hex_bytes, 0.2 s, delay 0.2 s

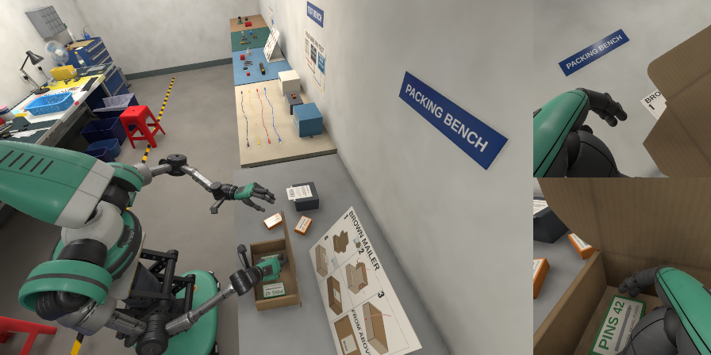R -89 922 475, -10 78 62, 99 0 15, 89, tips 16 -4 125, 24 97 126, 6 103 126, -10 43 56, -22 41 51. L -83 748 619, 80 55 -24, -52 84 16, 71, tips 15 -3 124, 23 -89 125, 6 -90 125, -10 -40 66, -21 -39 60. Base. Camera 961, -8 69 72, 99 11 0

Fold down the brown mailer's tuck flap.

92C7EA66281780877307E8008008007F57F37FD8037F28008017F78307FF7F682796161381A85A7EE7E167A8007E1800800829800800829800800800800800800800800800800
